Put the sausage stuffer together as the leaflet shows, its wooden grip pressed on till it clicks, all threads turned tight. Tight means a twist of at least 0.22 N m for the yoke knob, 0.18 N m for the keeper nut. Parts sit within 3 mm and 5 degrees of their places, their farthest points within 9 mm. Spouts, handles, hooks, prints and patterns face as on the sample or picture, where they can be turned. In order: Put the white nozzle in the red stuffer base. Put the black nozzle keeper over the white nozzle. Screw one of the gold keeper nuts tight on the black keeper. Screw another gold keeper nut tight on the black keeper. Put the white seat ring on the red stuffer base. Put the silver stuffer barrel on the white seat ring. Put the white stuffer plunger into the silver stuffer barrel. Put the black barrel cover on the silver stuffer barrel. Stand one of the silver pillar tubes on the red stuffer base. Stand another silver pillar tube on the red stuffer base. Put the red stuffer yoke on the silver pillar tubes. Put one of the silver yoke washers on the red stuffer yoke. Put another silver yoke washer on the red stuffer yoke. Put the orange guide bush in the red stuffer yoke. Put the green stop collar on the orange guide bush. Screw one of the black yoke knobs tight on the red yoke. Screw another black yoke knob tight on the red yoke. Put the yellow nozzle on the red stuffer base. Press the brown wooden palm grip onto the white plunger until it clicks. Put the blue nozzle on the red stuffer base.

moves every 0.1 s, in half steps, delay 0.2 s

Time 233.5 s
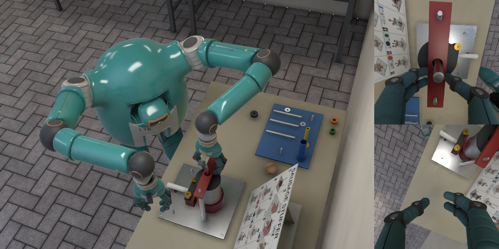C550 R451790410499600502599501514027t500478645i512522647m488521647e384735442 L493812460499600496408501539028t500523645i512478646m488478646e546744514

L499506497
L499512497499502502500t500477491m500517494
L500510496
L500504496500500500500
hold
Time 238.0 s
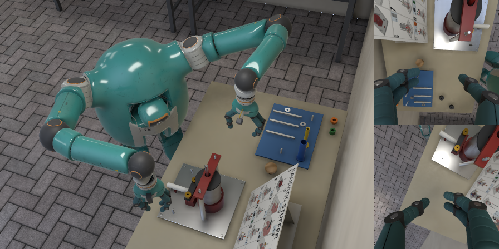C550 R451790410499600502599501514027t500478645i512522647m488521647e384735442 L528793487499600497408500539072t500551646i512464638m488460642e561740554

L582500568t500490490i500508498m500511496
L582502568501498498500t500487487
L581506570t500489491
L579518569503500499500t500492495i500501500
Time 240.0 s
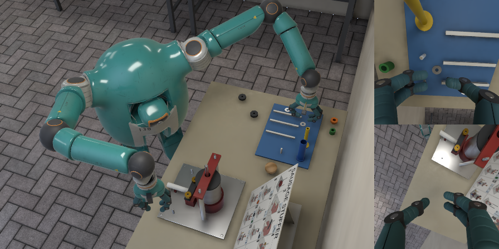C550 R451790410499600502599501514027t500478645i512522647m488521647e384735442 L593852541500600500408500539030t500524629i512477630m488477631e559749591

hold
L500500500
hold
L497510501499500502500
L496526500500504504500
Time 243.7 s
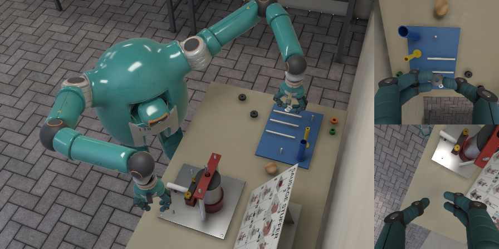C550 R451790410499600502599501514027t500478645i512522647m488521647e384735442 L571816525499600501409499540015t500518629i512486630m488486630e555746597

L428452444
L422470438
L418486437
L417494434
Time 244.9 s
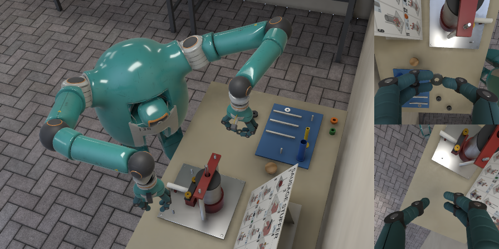C550 R451790410499600502599501514027t500478645i512522647m488521647e384735442 L519802487500600501408499539015t500518629i512486630m488486630e561741552

L418504437
L436516450500498500500
L463534472
L487536491
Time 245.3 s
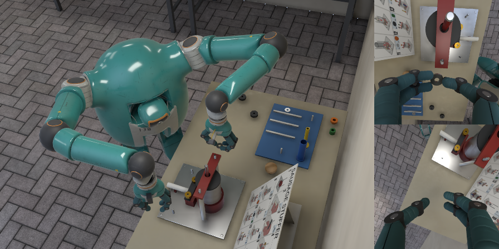C550 R451790410499600502599501514027t500478645i512522647m488521647e384735442 L501803473500600500408500539015t500518629i512486630m488486630e554739529

L499518497
hold
hold
hold
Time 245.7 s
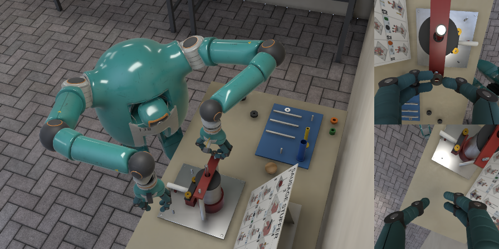C550 R451790410499600502599501514027t500478645i512522647m488521647e384735442 L498808471500600500408500538015t500518629i512486630m488486630e551741523

L500502500
L502504501501500503500
L503508499504500505500
L504508497504500505500
L501508498504500502500
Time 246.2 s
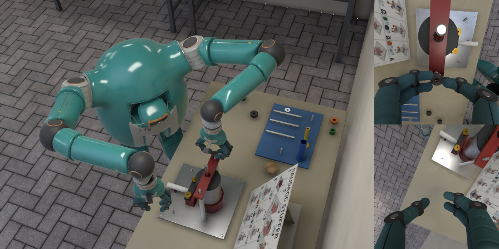C550 R451790410499600502599501514027t500478645i512522647m488521647e384735442 L498809471499600501408498538015t500518629i512486630m488486630e551742523

L500508500
L500510500
L500512500
L500512500
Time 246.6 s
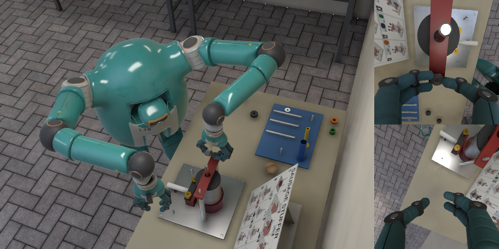C550 R451790410499600502599501514027t500478645i512522647m488521647e384735442 L498811471497600503408496538015t500518629i512486630m488486630e552743522

L500510500
L500510500
L500510500
L500510500
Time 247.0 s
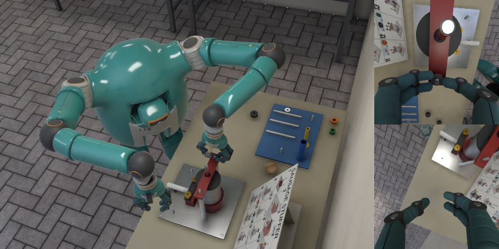C550 R451790410499600502599501514027t500478645i512522647m488521647e384735442 L498813470497600503408496538015t500518629i512486630m488486630e552744522

L500510500
L500508500
L500500500
hold
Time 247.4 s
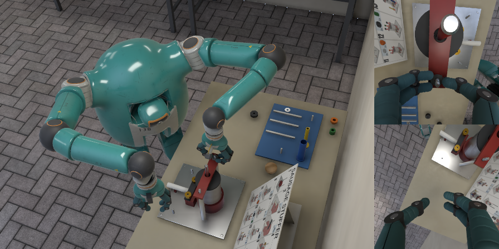C550 R451790410499600502599501514027t500478645i512522647m488521647e384735442 L498815470497600503408496538015t500518629i512487630m488486630e552745521

L500500500
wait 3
Lt500498499i500501499
L500500500500502500500t500499500i500501500m500501500
Lt500501500i500499500m500499500
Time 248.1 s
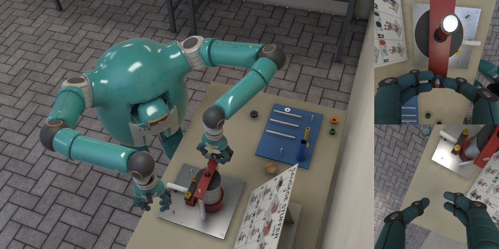C550 R451790410499600502599501514027t500478645i512522647m488521647e384735442 L498815471497600503408496538015t500518629i512487630m488486630e552745521

L500500500500500500500t500502500i500498500m500498500
Lt500504500i500496500m500496500
L500496500t500504500i500493500m500494500
L500472500
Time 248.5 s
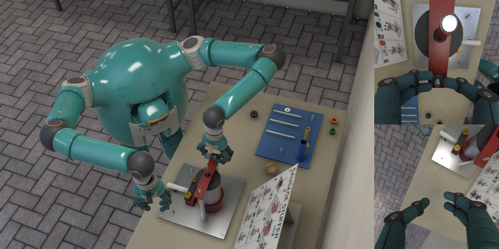C550 R451790410499600502599501514027t500478645i512522647m488521647e384735442 L498815471497600503408496538018t500520629i512485630m488485630e552745521

L504450505t500501500m500496500
L522458527500498500500t500501500i500497500m500497500
L543482552500496500500
L559506567500494500500
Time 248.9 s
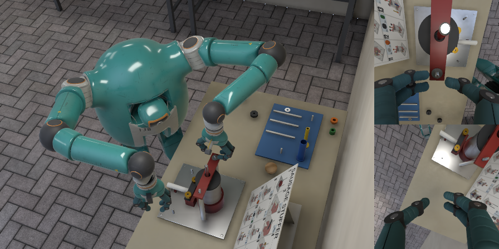C550 R451790410499600502599501514027t500478645i512522647m488521647e384735442 L499808472497600503408497538027t500523629i512479630m488479630e552743523

L566522576500494500500
L568528577500494500500e529506603
L566528576501494498500
L564526576501494498500
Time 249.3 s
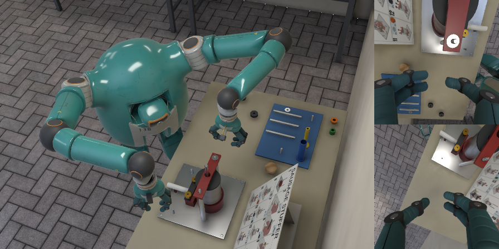C550 R451790410499600502599501514027t500478645i512522647m488521647e384735442 L513810486497600502406497534029t500523629i512478630m488478630e560744540

L566528577500494500500
L567530578500494500500
L566530576501494498500
L565532575501494498500
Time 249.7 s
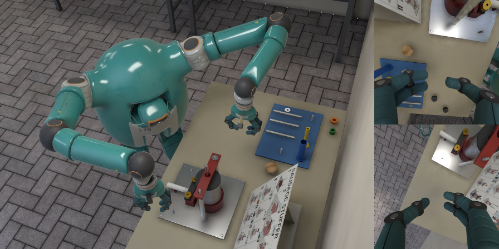C550 R451790410499600502599501514027t500478645i512522647m488521647e384735442 L527816503498600502405497530029t500524629i512478630m488478630e563745564

L565536575500494500500
L565540575500494500500
L563544574501494498500
L561546573499494497500e467498564
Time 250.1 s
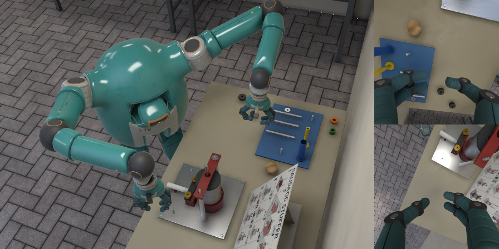C550 R451790410499600502599501514027t500478645i512522647m488521647e384735442 L542823519498600502403497525029t500524629i512478630m488478630e559746587

L562546571499494497500e468500556
L562546571501494498500
L561548573500494500500
L560548570498494499500
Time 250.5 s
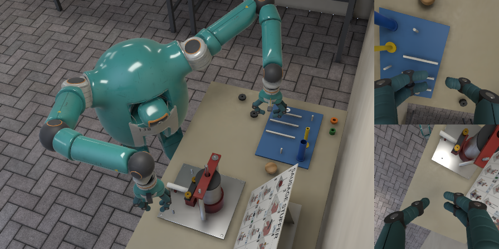C550 R451790410499600502599501514027t500478645i512522647m488521647e384735442 L556833535499600501402499521029t500524629i512478630m488478630e552745602

L560548570499494497500
L560548570501494498500e492502511
L560546570501494498500
L552540561
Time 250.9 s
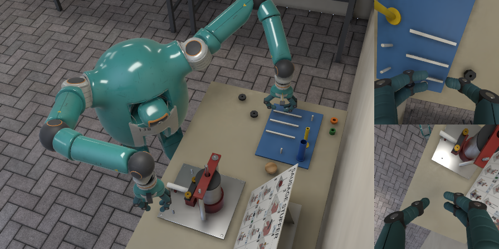C550 R451790410499600502599501514027t500478645i512522647m488521647e384735442 L569844550499600501401499516029t500524629i512478630m488478630e548744607

L540532548499496497500
L523518526
hold
L500500500
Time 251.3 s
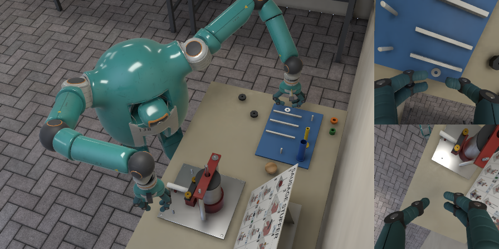C550 R451790410499600502599501514027t500478645i512522647m488521647e384735442 L580852562500600500401500513029t500524629i512478630m488478630e547744608

hold
L500502500
L497518501
L495534502
L495536502
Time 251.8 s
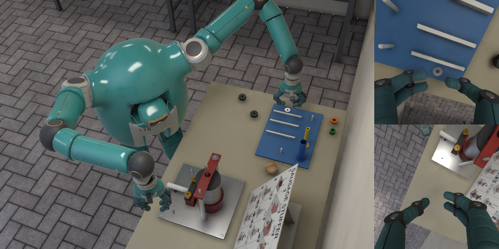C550 R451790410499600502599501514027t500478645i512522647m488521647e384735442 L580853562500600500401500513029t500524629i512478630m488478630e548744608

L496530503
L499526502
L500522500t500494500i500504500m500504500
L500512500500502500500m500505500
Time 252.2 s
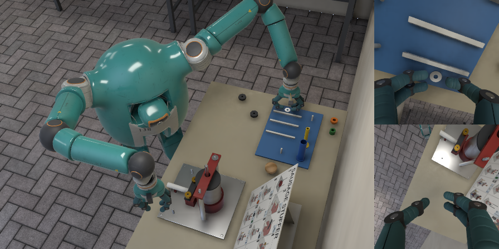C550 R451790410499600502599501514027t500478645i512522647m488521647e384735442 L579860563500600500401500513029t500524629i512478630m488478630e551746604

L500504500t500495500i500504500m500505500
Li500504500m500505500
Lt500498500i500504500m500505500
Li500504500m500505500
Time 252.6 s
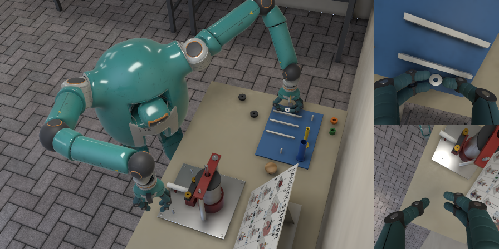C550 R451790410499600502599501514027t500478645i512522647m488521647e384735442 L579863563500600500401500514019t500518629i512482630m488482630e552746602

Lt500497500i500504500m500505500
Lt500501500i500500501m500501500
Lt500499499i500501499m500501499
Lt500498498m500502498
Lt500496499i500503499m500503499
hold
Lt500497499
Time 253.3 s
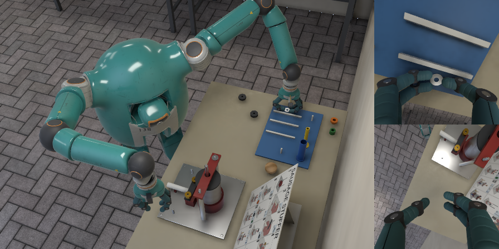C550 R451790410499600502599501514027t500478645i512522647m488521647e384735442 L579863563500600500401500514015t500517629i512485630m488486630e552746602

R500496500 L500500500
R500474500 L500492500
R500448500 L499480497
R501442503 L496460491e481496528
R501450503 L488442485
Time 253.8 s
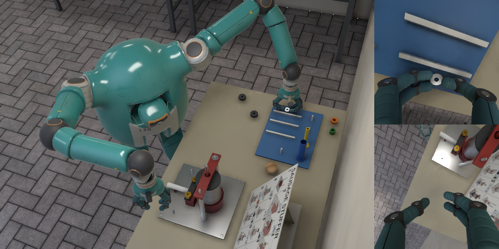C550 R451786410499600502599501514027t500478645i512522647m488521647e385734442 L579861563500600500401500514014t500517629i512485631m488486631e552746602

R500470500 L477428467
L466422453501502503500
L463418446499504502500
R500500500 L461416446500504500500
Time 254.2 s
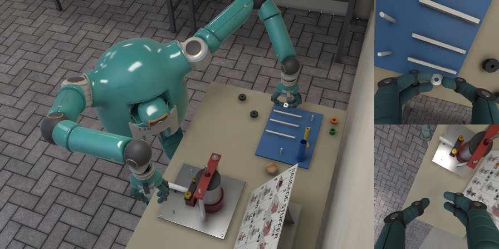C550 R451777411499600502599501514027t500478645i512522647m488521647e386730444 L575848558500600500401500514014t500517629i512485631m488486631e547744609

L462416448500504500500e494504508
L463418446499504502500e501508503
L463418446499504502500e508506493
L463418446501504503500e515504485
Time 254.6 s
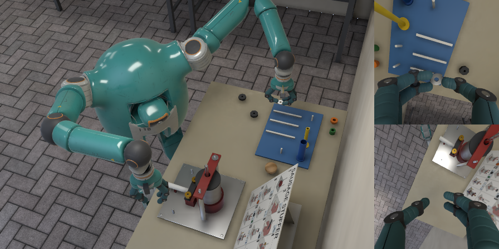C550 R451777410499600502599501514027t500478645i512522647m488521647e386730444 L567829546500600500402500517014t500517629i512485631m488486631e544743612

L463418446499504502500
L461420446500504500500
L458422442500504500500
L454432437501504503500
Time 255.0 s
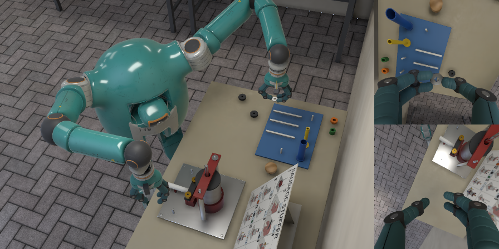C550 R451777410499600502599501514027t500478645i512522647m488521647e386731444 L558811535500600500402500520014t500517629i512485631m488486631e546744609

L450446428501504503500
L444458421500504500500
L440476416500504500500
L438490416500504500500
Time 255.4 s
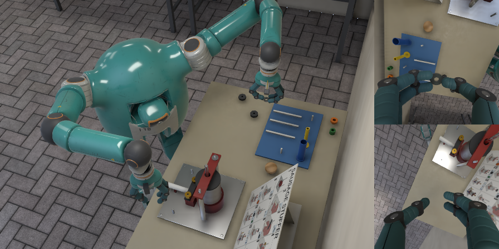C550 R451777410499600502599501514027t500478645i512522647m488521647e386730444 L547797520500600500403500523014t500517629i512485631m488486631e554744597

L436496415500504500500
L438500416499504502500e517498391
L438500416499504502500e507494388
L436500415498504499500e498494388
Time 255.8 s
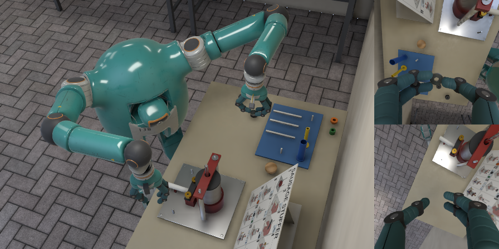C550 R451777410499600501599501514027t500478645i512522647m488521647e386730444 L533794502500600501404500527014t500517629i512485631m488486631e562744574

L436500415498504499500
L438502416500504500500
L438502416500504500500
L438500416
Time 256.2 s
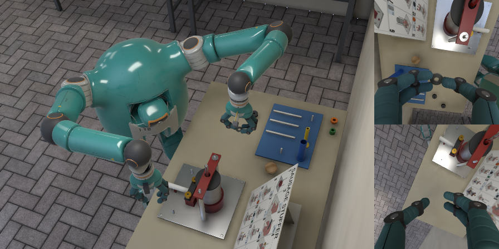C550 R451777410499600501599501514027t500478645i512522647m488521647e386730444 L519795484500600501404500529014t500517629i512485631m488486631e561743548

L438498416497504501500e457496405
L438500416497504501500e452496411
L438500416498504499500e445500412
L438500416500504500500e438502416
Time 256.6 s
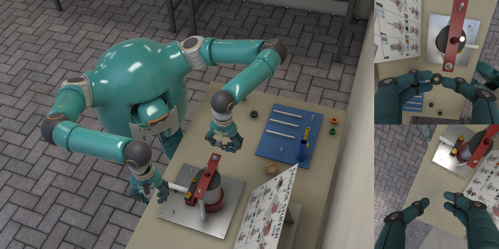C550 R451777410499600502599501514027t500478645i512522647m488521647e386730444 L505794465500600501405499532014t500517629i512485631m488486631e553743525

L438500416500504500500e433502422
L439506418498504499500
L445530428497506501500
L458554442497506501500
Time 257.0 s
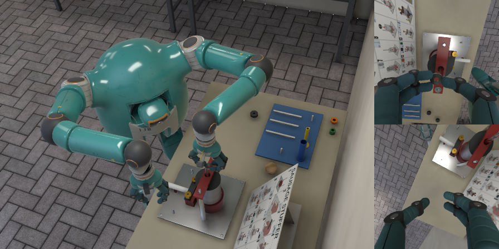C550 R451777410499600502599501514027t500478645i512522647m488521647e386730444 L491795447500600501406499535014t500517629i512485631m488486631e539743507

L477562467
L492554489498502499500
L500532500
L502510501
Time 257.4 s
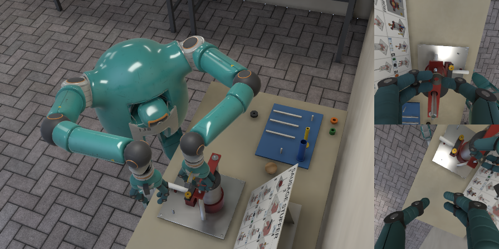C550 R451777410499600502599501514027t500478645i512522647m488521647e386730444 L483806436500600501407499538014t500517629i512485631m488486631e529749496

hold
hold
L500500500
hold
hold
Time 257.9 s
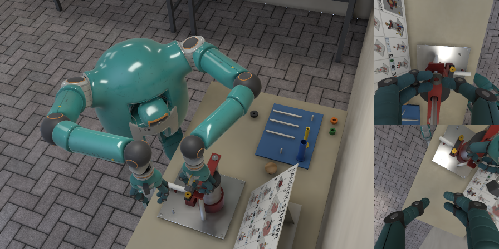C550 R451777410499600502599501514027t500478645i512522647m488521647e386730444 L483808436500600500408500538014t500517629i512485631m488486631e529751496

R501502498
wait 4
L503504499502500501500
L503506499504500500500
L503508499504500500500
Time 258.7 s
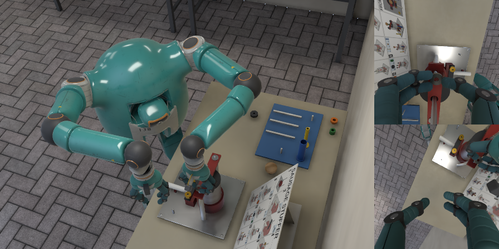C550 R451778410499600502599501514027t500478645i512522647m488521647e387731444 L483808436500600500408500538014t500517629i512485631m488486631e529751496

L501508498504500500500
L501510498
L500510500
L500510500
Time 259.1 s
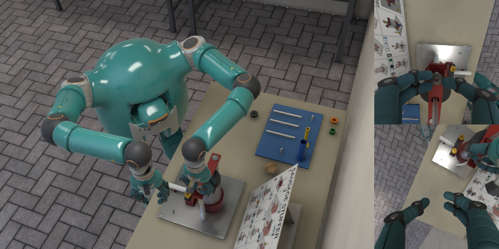C550 R451778410499600502599501514027t500478645i512522647m488521647e387731444 L484810436499600504408498538014t500517629i512485631m488486631e528752495

L500510500
L500510500
L500510500
L500510500
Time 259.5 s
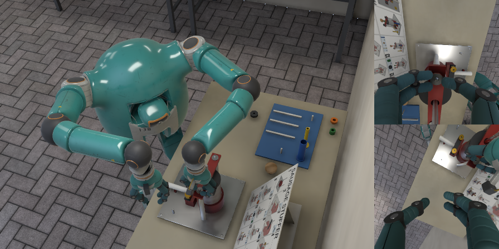C550 R451778410499600502599501514027t500478645i512522647m488521647e387731444 L484812436499600504408498538014t500517629i512485631m488486631e528753494

L500512500
L500512500
L500508500
L500500500
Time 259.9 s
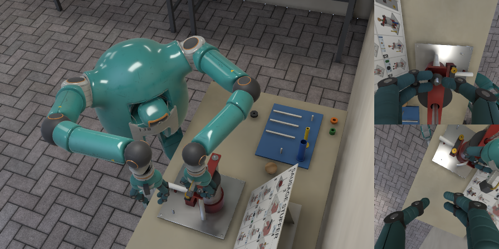C550 R451778410499600502599501514027t500478645i512522647m488521647e387731444 L484814436499600504408498538014t500517629i512485631m488486631e528755494

hold
hold
hold
hold
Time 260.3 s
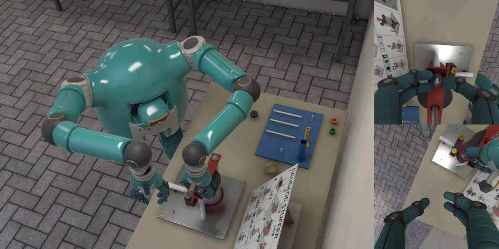C550 R451778410499600502599501514027t500478645i512522647m488521647e387731444 L484815436499600504408498538014t500517629i512485630m488486631e528755494

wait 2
Lt500498499i500502499
Lt500499500i500501500m500501500
Lt500501500i500499500m500499500
Lt500503500i500497500m500497500
Lt500504500i500496500m500496500
L500496500t500505500i500495500m500494500
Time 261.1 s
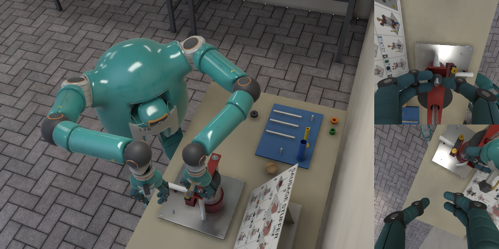C550 R451778410499600502599501514027t500478645i512522647m488521647e387731444 L484815436499600504408498538015t500517629i512485630m488486631e528755494

L500476500t500503500i500495500m500495500
L500456500t500501500i500497500
L500450500
L500456500
